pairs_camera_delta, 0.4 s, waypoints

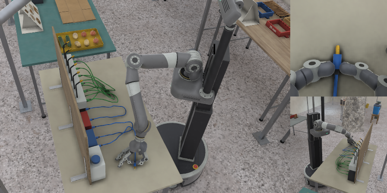R -68 430 1845, -19 92 34, -98 -14 -17, 7, tips 0 -19 157, 30 95 176, 0 12 161, -30 111 167. Base. Camera 2454, 9 -68 -73

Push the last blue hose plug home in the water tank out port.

position x=+1 y=-22 z=-24 rotation rx=-3.2 ry=+1.2 rz=+1.1 grip=-7 thumb thumb_x=+0 thumb_y=+17 thumb_z=-11 index index_x=+0 index_y=+0 index_z=+0 middle middle_x=+0 middle_y=-30 middle_z=-23 ring ring_x=+0 ring_y=-13 ring_z=+8 | base forward=+0 left=+0 turn_left=+0.0
